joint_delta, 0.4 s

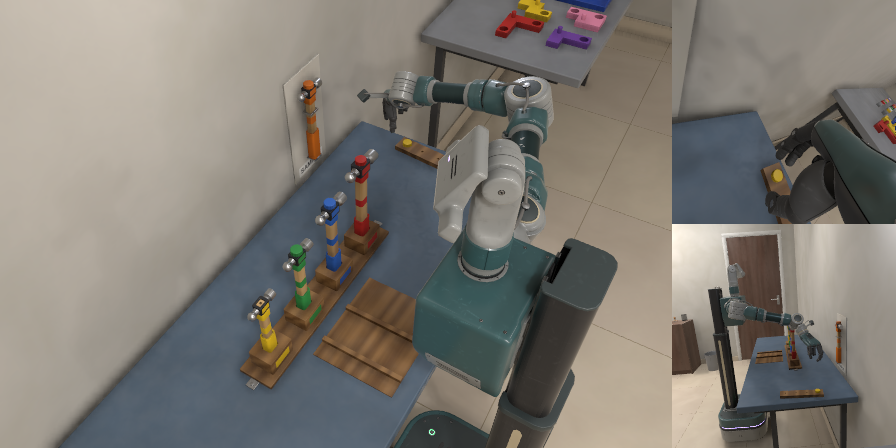R joints 106 75 -121 79 -121 56 -110, 554 -585 166, 3 -3 -100, 61 -79 4, 39, tips 14 20 124, 24 74 125, 6 74 126, -10 40 66, -22 39 59. Torso joints 620. Base. Camera -132 639 1304, 40 -54 -74, -83 -55 -4

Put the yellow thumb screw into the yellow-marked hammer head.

R382464493312600328398499t500500500i500500500m500501500r500500500l500500500 B500500500
